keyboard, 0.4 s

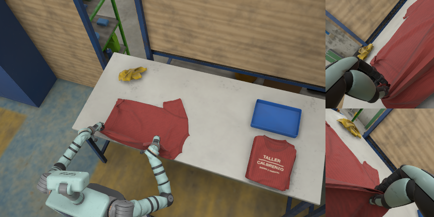R -208 1836 819, 6 97 25, 20 -25 95, 0, tips 13 32 106, 18 42 105, 3 40 105. L -645 1968 1008, 13 96 23, -49 27 -83, 1, tips 15 -33 104, 18 -47 105, 4 -46 104. Base. Camera 2877, -8 86 51, 100 9 0

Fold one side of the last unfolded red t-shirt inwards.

R> a1 r1 L> r1 x1
